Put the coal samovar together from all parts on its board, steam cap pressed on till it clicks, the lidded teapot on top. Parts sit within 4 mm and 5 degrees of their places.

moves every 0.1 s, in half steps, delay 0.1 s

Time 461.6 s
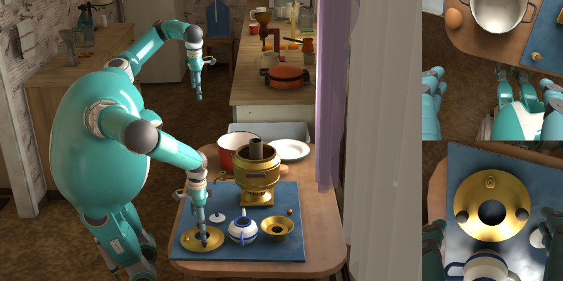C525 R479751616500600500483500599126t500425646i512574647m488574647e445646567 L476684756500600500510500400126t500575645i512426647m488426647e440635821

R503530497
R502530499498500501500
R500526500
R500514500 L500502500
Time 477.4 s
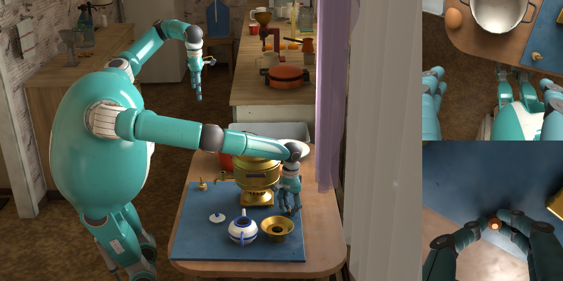C525 R558762650500600500446500584012t500486646i512513647m488514648e490680631 L476684756500600500510500400126t500575645i512426647m488426647e439635821

Rt500511496i500494497m500493497
Rt500512495i500492497m500491497
Rm500491496
Ri500492497m500490496
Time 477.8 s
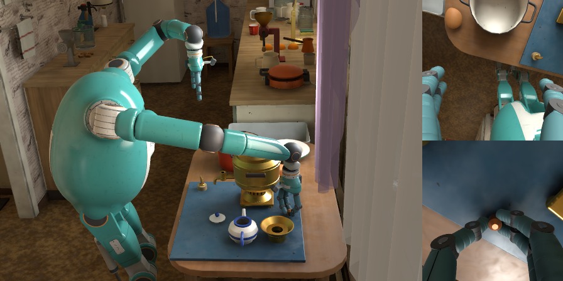C525 R558762650500600500446500584009t500487645i512513646m488514647e490680630 L476684756500600500510500400126t500575645i512426647m488426647e439635821

hold
hold
R503482497
R508462494
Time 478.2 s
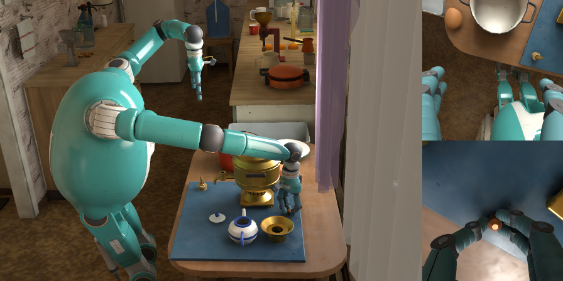C525 R558762650500600500446500584009t500487645i512512646m488513647e490679630 L476684756500600500510500400126t500575645i512426647m488426647e439635821

R518442485
R523432475
R524416464
R516406460
